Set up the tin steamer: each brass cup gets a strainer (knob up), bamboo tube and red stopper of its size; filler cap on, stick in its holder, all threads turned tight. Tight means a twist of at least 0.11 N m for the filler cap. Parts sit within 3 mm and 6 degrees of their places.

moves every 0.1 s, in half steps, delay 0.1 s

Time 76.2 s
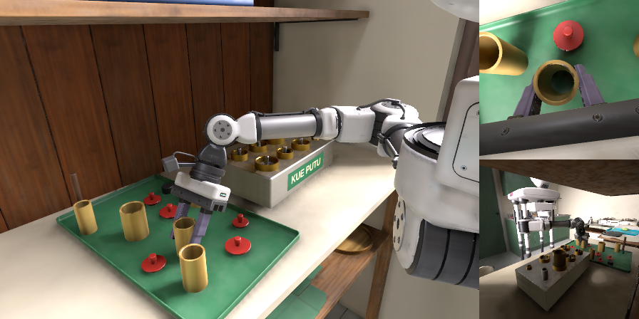C523 R470594371466584458422500563043e580548406

R534454566499510501500
R543456580500516500500e553484482
R544460584499518499500e548484482
R543460585500518500500e542486482
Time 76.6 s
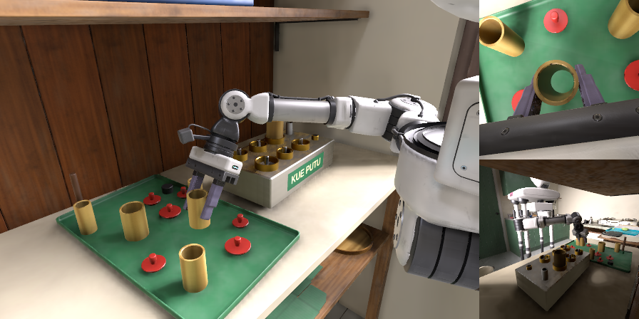C523 R477585384463584461427500568043e589545403

R544462587500520500500e541482481
R544460587500522500500
R543458585500522500500
R543458585501522499500
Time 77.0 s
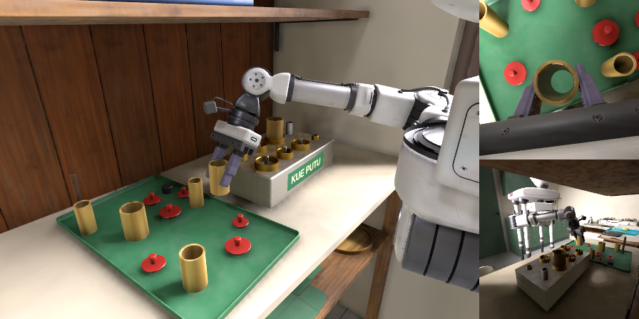C523 R487576403457584466438500578043e598542399

R543460585501522499500
R544464587500524500500e518480487
R544468590500524500500e514478488
R546474591500524500500e507482493
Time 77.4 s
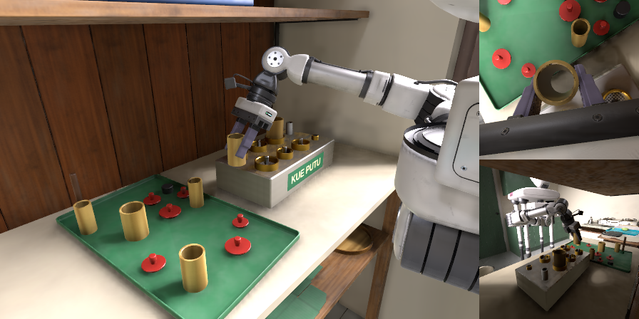C523 R496567422452584474452500588043e602538396

R547482592500524500500
R549486594500522500500
R547488592501520499500
R544492587501518499500e489488503
